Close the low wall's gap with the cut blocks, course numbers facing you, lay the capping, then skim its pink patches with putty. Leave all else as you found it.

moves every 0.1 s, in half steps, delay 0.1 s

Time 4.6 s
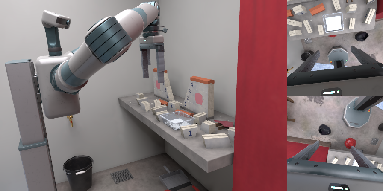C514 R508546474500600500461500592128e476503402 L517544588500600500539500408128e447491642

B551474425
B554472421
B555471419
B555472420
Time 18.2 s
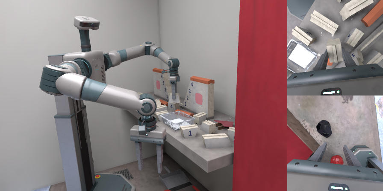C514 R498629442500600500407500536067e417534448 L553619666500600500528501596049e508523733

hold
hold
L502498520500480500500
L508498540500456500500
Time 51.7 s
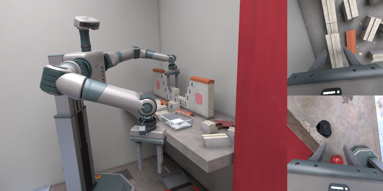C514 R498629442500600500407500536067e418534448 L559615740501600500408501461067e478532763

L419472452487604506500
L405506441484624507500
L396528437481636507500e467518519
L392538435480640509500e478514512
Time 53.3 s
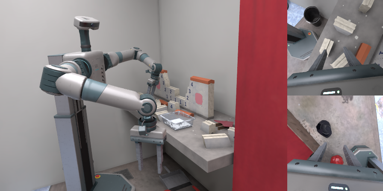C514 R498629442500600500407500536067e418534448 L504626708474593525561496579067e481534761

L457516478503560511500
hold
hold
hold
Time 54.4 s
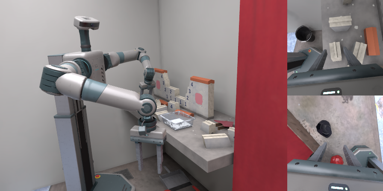C514 R498629442500600500407500536067e418534448 L495629703481591536589500546067e489536755

hold
hold
L499512502
Re504500500 L499528502e504524498
L499552502
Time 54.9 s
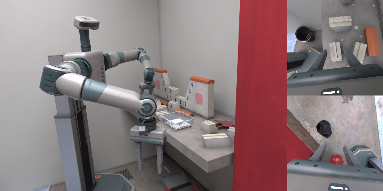C514 R498629442500600500407500536067e418534448 L495629704481591536589500546067e488536756

L497568501498502499500
L497568501
L497558501
L497536501
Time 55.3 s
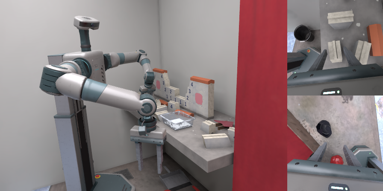C514 R498629442500600500407500536067e418534448 L495638704481591536589500546067e490541755

L499520502500500500460
L499506502500500500460
L499502502500500500460
L499502502500500500490
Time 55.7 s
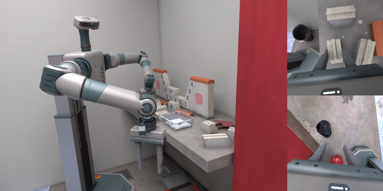C514 R498629442500600500407500536067e418534448 L495643704482591536589500546049e491544754

L499500502500500500490
L499500502500500500490
L499498502
L499482502
L499460502
L502420501500496500500
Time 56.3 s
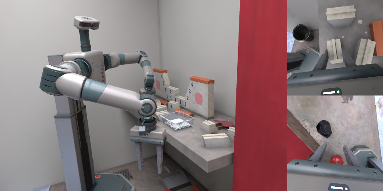C514 R498629442500600500407500536067e418534448 L495642704482591536589500546049e491543754

L507388500500488500500e479452515
L530378497500460500500e480446513
L555390495500428500500e486450508
Re504498500 L583416488500398500500e498464499
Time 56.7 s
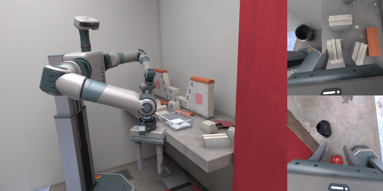C514 R498629442500600500407500536067e418534448 L496629704480592535586500551049e487538757

L602440484500380500500e511478490
L613456481500368500500e515486488
L620464481500364500500e515490488
L623468480500362500500e511490490
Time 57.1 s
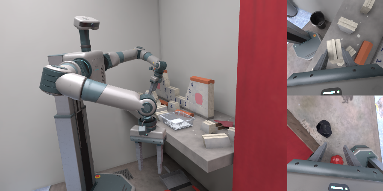C514 R498629442500600500407500536067e418534448 L510618702463591518544500590049e487533756

L628466481501362498500
L630468480501362498500
L635468481501362498500
L637468482499362497500
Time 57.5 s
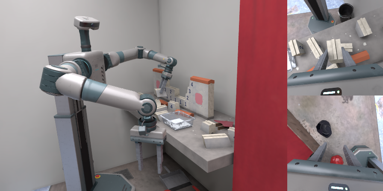C514 R498629442500600500407500536067e417534448 L529613699460591489473500596049e489532755

L639468486499360497500e501490498
L641468487499360497500
L641468489500360500500
L642468492500362500500
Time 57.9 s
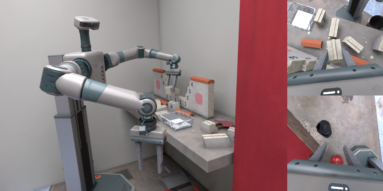C514 R498629442500600500407500536067e417534448 L551609696478591466415500553049e489531755

L640468495500366500500
L620472497499384497500
L595476498499406497500
L558484498499440497500
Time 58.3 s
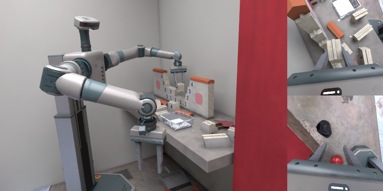C514 R498629442500600500407500536067e417534448 L572604695505591460401499486049e490529754

L529490499
hold
hold
hold
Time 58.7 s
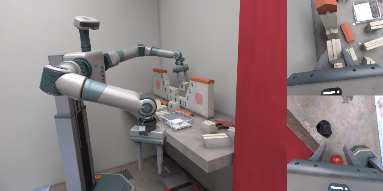C514 R498629442500600500407500536067e417534448 L580603695516591462408500461049e490528753

hold
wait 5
L496516502500498500500
L496536502499498502500
L494566501e513518491
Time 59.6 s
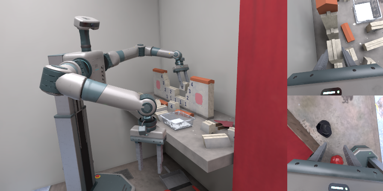C514 R498629442500600500407500536067e417534448 L580604695517591463408500460049e490528753

L497586501
L498588499
L498576499
L498558499
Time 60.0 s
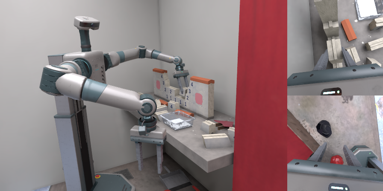C514 R498629442500600500407500536067e417534448 L580616695516591462408499460049e492531752

L497540498
L498524499
L497512501500500500515
hold
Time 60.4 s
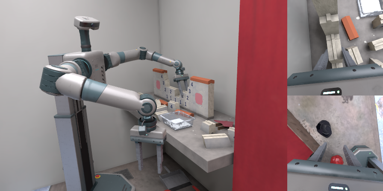C514 R498629442500600500407500536067e417534448 L580623695516591462408500460050e493534751

hold
hold
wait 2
L497494501
L497480501
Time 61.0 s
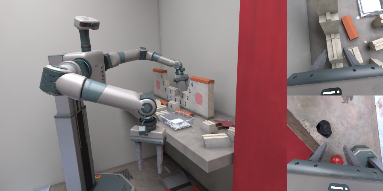C514 R498629442500600500407500536067e417534448 L579623695516591462408499460064e494535751

L497458501
L496422500
L488394497
L465388485503502499500
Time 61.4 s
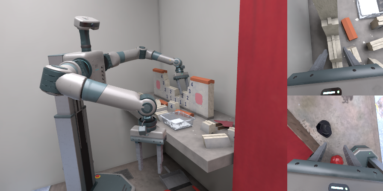C514 R498629442500600500407500536067e417534448 L579616695516591462409499460064e493533752

L433404472502504501493
L398438452503510499500e454472532
L372472436504518500500
L362502418508534498500
